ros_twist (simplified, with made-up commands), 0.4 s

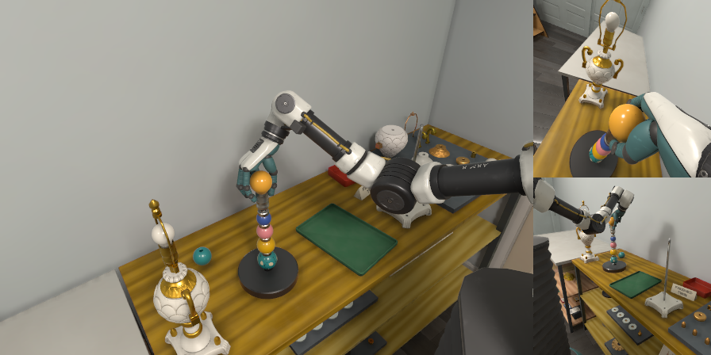R 586 -274 306, -17 19 -97, 76 65 0, 32, tips 16 22 124, 23 70 125, 5 68 125, -10 43 56, -22 42 51. Base. Camera 302 373 855, 31 -75 -58, -94 -34 -6

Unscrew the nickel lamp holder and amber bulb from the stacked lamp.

twist: {linear: {x: -0.004, y: -0.003, z: 0.000}, angular: {x: 0.01, y: 0.00, z: -1.86}}
gripper: {position: 0.045}
thumb: {thumb_x: 0.000, thumb_y: -0.009, thumb_z: 0.000}
index: {index_x: 0.000, index_y: 0.007, index_z: 0.000}
middle: {middle_x: 0.003, middle_y: 0.011, middle_z: 0.003}
ring: {ring_x: 0.001, ring_y: -0.004, ring_z: 0.010}
little: {little_x: 0.001, little_y: -0.006, little_z: 0.017}
cmd_vel: {linear: {x: 0.000, y: 0.000}, angular: {z: 0.000}}
